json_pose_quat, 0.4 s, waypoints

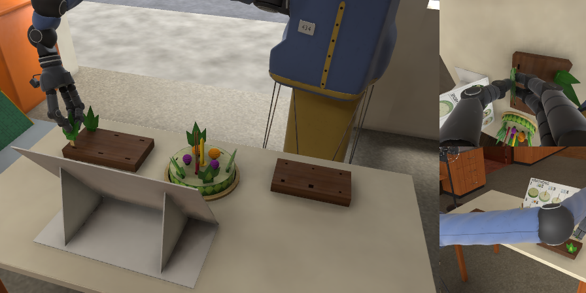R 888 -505 912, 20 37 -91, -92 -25 -31, 0, tips 0 -12 176, 15 11 178, -15 9 178. Base. Camera 1451 359 1542, -69 -41 -60, -52 85 2
{"arm": {"position": [0.888, -0.505, 0.912], "rotation": [0.215, -0.790, 0.573, 0.029], "gripper": 0.000, "thumb": [0.000, -0.012, 0.176], "index": [0.015, 0.011, 0.178], "middle": [-0.015, 0.009, 0.178]}, "base": [0.000, 0.000, 0.000]}

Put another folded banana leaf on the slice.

{"arm": {"position": [0.887, -0.502, 0.915], "rotation": [0.214, -0.789, 0.575, 0.030], "thumb": [0.000, 0.004, 0.169], "index": [0.015, -0.004, 0.172], "middle": [-0.015, -0.002, 0.173]}}
